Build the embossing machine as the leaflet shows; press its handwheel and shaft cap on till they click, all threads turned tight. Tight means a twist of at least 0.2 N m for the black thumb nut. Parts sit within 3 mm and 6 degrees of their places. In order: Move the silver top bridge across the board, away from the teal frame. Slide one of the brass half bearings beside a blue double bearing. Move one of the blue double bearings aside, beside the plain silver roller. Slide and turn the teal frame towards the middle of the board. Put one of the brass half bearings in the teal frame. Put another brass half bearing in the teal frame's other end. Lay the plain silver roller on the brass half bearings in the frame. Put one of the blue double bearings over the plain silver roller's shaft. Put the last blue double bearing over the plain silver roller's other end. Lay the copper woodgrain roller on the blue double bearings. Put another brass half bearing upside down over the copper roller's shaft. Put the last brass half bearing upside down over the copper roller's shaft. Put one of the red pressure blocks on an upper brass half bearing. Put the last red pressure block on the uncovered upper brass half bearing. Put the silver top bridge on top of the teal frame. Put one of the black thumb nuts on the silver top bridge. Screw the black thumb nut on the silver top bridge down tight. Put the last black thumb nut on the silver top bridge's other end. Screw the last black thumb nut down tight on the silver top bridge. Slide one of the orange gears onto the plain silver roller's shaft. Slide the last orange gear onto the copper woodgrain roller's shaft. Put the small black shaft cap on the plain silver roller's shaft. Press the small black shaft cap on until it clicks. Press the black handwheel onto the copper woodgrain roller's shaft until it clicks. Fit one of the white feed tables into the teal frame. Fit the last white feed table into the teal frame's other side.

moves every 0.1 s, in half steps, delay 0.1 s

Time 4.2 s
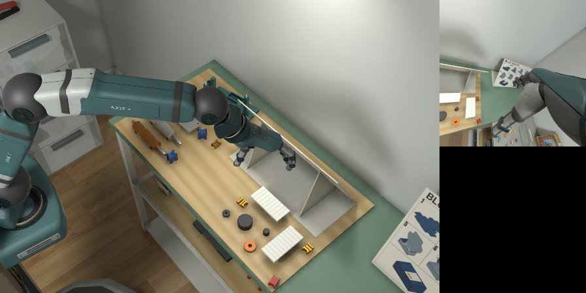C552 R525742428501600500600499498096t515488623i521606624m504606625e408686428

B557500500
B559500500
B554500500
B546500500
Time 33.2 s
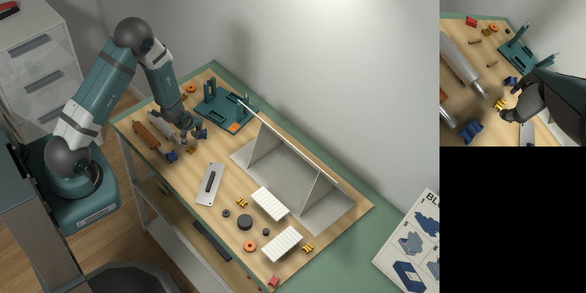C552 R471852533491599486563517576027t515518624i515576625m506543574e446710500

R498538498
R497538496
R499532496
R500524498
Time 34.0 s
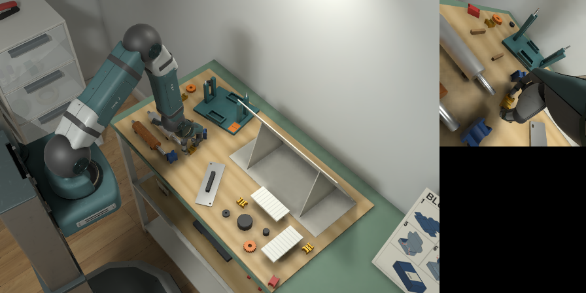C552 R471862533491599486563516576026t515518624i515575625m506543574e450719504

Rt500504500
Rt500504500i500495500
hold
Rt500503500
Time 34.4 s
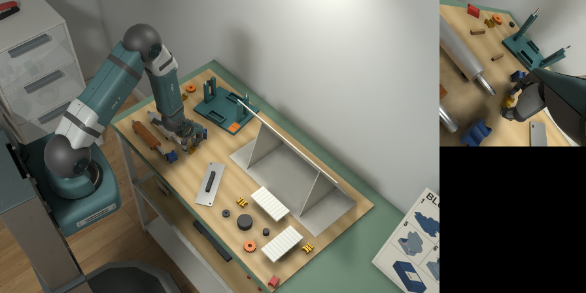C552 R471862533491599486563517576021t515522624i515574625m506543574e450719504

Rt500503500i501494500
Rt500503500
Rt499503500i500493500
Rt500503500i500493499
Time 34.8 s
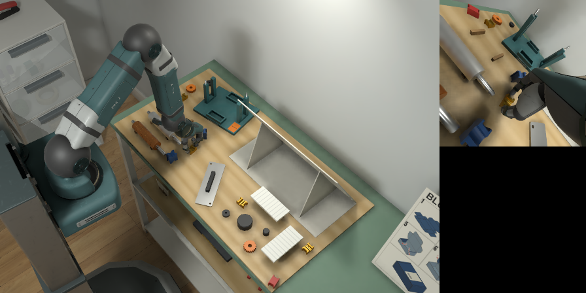C552 R471862533491599486563516576017t515526624i515572626m506543574e450719504

Rt500503500i500492499
Rt500501500i500493499
Rt500498500
Rt500499500i500499500
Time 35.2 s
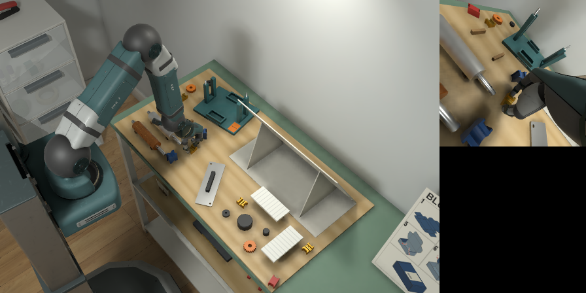C552 R471862533491599486563517576012t515528624i515567625m506543574e450719504

Rt500506499i501494499m500500499
Rt501512497i502488497m500500497
Rt501515496i502484495
Ri502485495m500500497
Rt501514496m500500497
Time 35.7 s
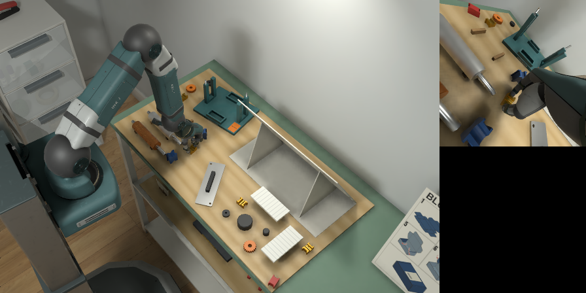C552 R471862533491599486563517576009t515530624i515564625m506543572e450719504

Rt501515496m500500497
Rm500500497
Rm500500497
hold
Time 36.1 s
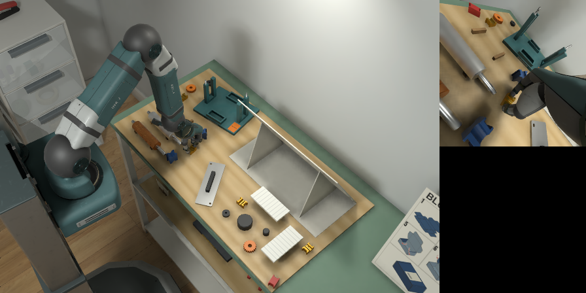C552 R471863533490598485563517576009t515530624i515564625m506543568e450719504

R502496498500502500500m500500497
R503484491
R503478483500504500500
R504480475500506500500m500501498
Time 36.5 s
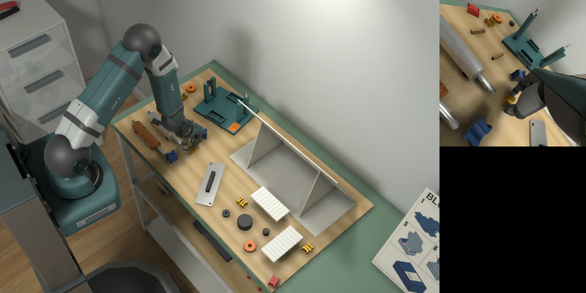C552 R471861532490598486563517575009t515530624i515564625m506543565e450718503

R507492470500506500500
R507506470500506500500
R506514477
R502520488500502500500
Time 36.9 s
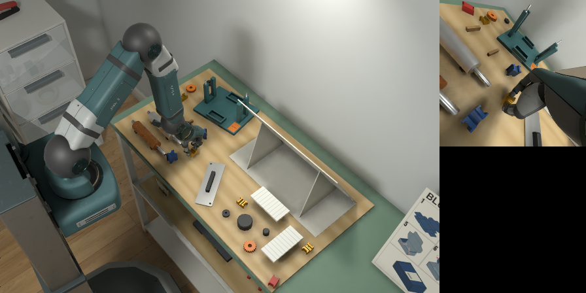C552 R472859526490598486567517573009t515530624i515564625m506544563e451716500

R501516496
hold
hold
R500500500
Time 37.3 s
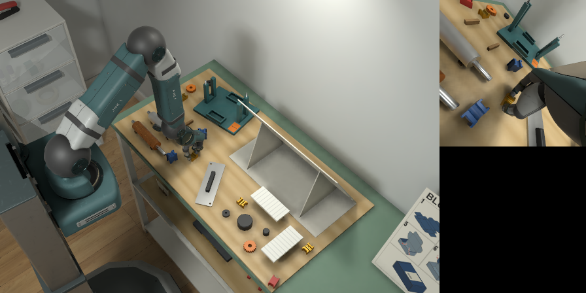C552 R472862525490598486567517572009t515530624i515564625m506544563e453718501

hold
R500500500502508502500t502511497i502490497m500501500
R502502498507520507500t501509498i501492498
R503502495510528509500t501507498i501494499
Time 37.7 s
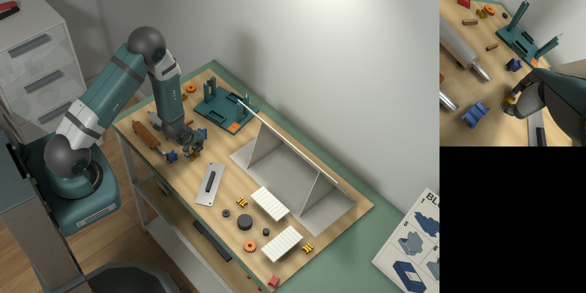C552 R472862525488599488570517569010t515530624i515564625m507545563e453718501

R503502495510530511500t501505499i501495499
R501502496512530510500t501504499i501496499m500499502
R501502496512532508500i500497499m500499503
R501502496513532508500t500504499m500499503
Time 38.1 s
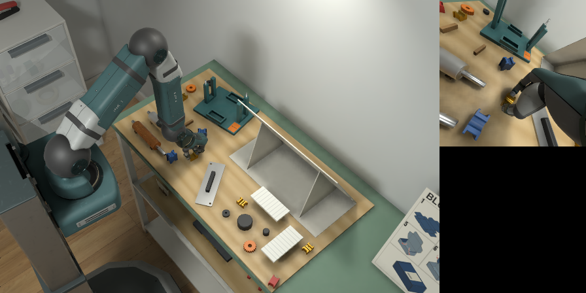C552 R472863525480598500582517554011t516529624i516565625m507545564e454719500

R501502496513530508500t500503500i500497500m500500503
R501502496513530508500
R501502496515530506500i500498500m500500502
R501502494517530505500t500503499m500500502
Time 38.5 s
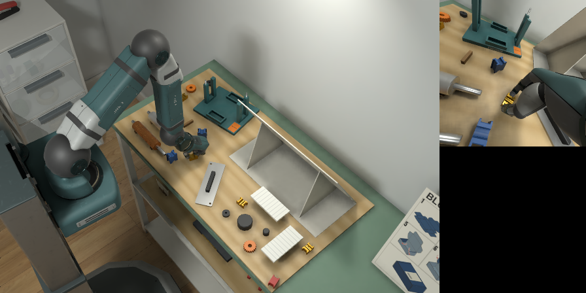C552 R472863525476596515592518536011t516528625i515565625m507544567e456720500

R499502494517530505500
R499504494517528505500m500500502
R499504494519528505500
R499504492521528503500
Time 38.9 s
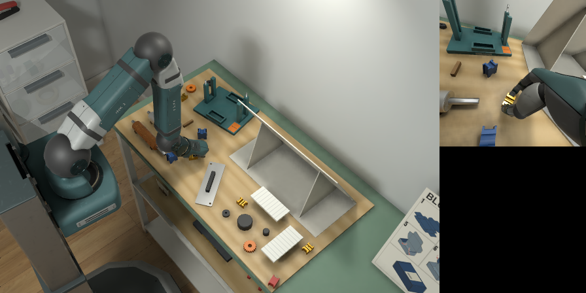C552 R472863524478592532597517518011t516528624i515565625m507544569e457722500

R499504492521526503500
R497504494521526503500
R497504494523524502500
R497506494524524500500
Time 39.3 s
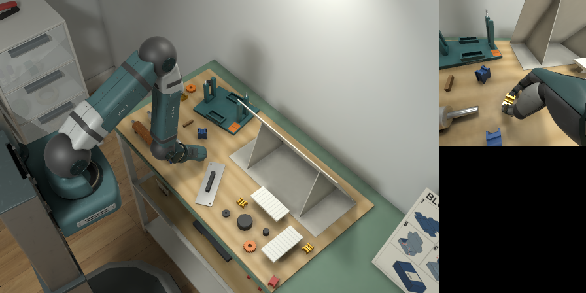C552 R472863524484585550598517502011t515528624i515565625m507544570e459726501

R497506494526522500500
R497504494520516501500
R497504496510508500500
hold
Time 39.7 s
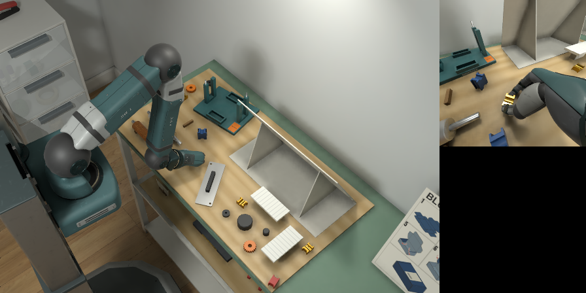C552 R472863524492576564598517491011t515528624i515565625m507544570e462733502

R498502500500500500500
hold
Rt500501500i500499500
Rt500499500i500499500
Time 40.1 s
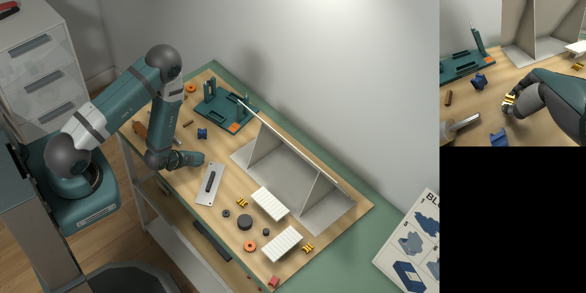C552 R472863524493576565598517491011t515528624i515565625m507544570e462734502

Rt500498500i500502500
Rt500496500i500504500
R500502500t500490500i500511500m500500501
R500502500t500492500i499513500m500500502
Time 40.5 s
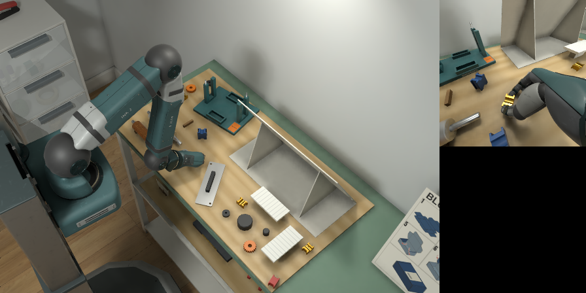C552 R472863524492576565598517491015t515525624i516566625m507544570e462734502

Ri499514500
Ri499513500m500500503
Ri499512500
Ri498511501
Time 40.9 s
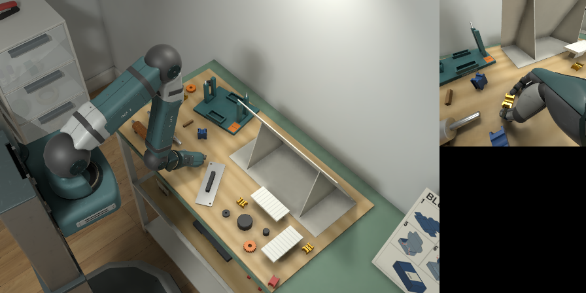C552 R472863524492576565598517491025t515518624i516573624m507544573e462734502

Ri498511501m500500501
hold
Ri498511501
hold
Ri497511501
R502498502t500505500i499500501
R503486504498498500500i499497500
R503476506497496496500t500502500i500497500
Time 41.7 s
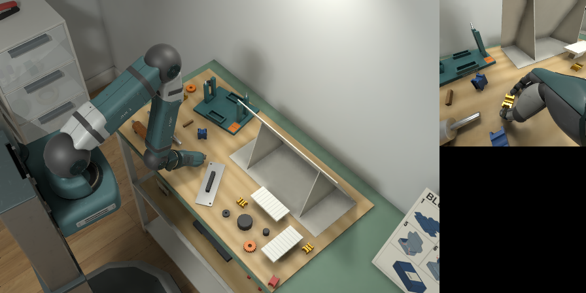C552 R472862524492576565598517491024t515520624i515576626m507544574e462734502

R501470506495490495500t500502499i500496499m500500498
R502474510490484491500t500502500i500497500
R503482516486478488500m499500500
R503488518483474485500t500501500m499500500
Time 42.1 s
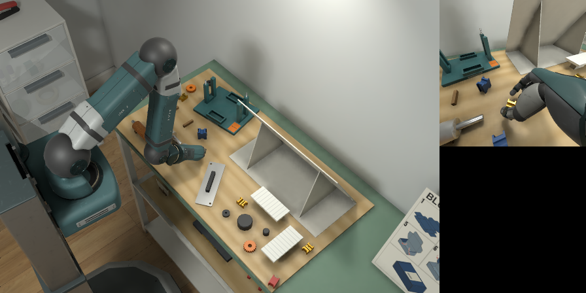C552 R472857525491580560599512499019t515523624i515571625m507544572e460727501

R503490518483474485500m500500502
R503492518483474483500
R501492518483472483500t500499500
R501494520483472483500
